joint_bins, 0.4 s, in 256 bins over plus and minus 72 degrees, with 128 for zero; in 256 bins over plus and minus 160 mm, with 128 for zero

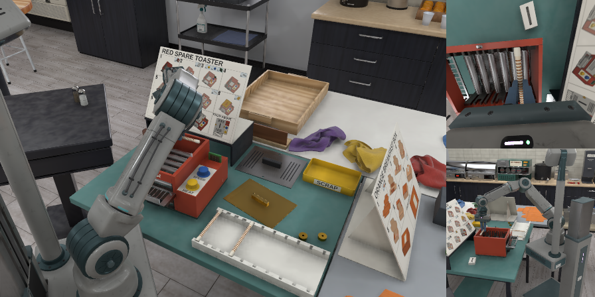R joints -20 43 56 86 -37 71 -52, 376 458 186, 0 0 -100, 72 69 0, 9. Torso joints 440. Base. Camera 136 -634 913, 28 77 -58, 94 -35 0

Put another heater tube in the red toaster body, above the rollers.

128 128 128 129 128 127 129 15 128 128 128 128
